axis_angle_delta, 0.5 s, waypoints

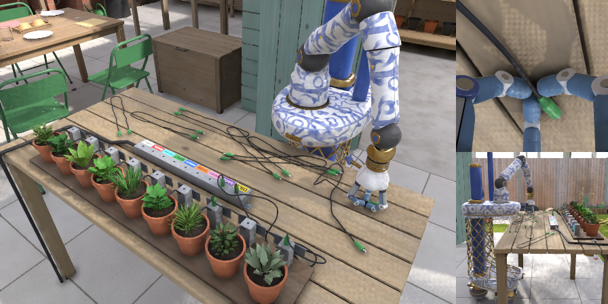R 307 333 -1, 0 0 -100, -62 78 0, 9, tips 0 -9 132, 12 7 132, -12 7 132. Base. Camera 1145 458 736, -64 -49 -58, -60 80 -1

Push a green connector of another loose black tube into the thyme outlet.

position: -0.1 0.0 -0.2; rotation: -0.33 0.57 -0.75 0.1; gripper: 0.6; thumb: 0.0 0.9 0.0; index: 0.2 0.1 0.1; middle: -0.2 0.1 0.1
base: 0.0 0.0 0.0
